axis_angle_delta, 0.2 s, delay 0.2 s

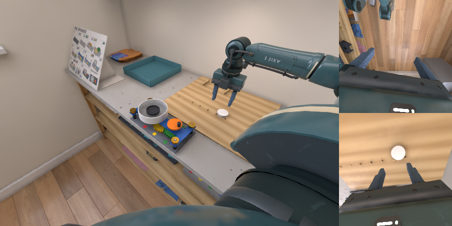R 356 -513 98, 0 1 -100, -96 -28 0, 59. L 289 269 150, 0 0 -100, 0 100 0, 110. Base. Head -36 42. Camera 97 -49 455, 60 -44 -67, -59 -81 0

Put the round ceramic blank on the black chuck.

right position: -0.8 -2.5 -2.3; rotation: -0.09 0.09 -0.99 2.8
left position: 0.0 0.0 0.0
base: 0.0 0.0 0.0
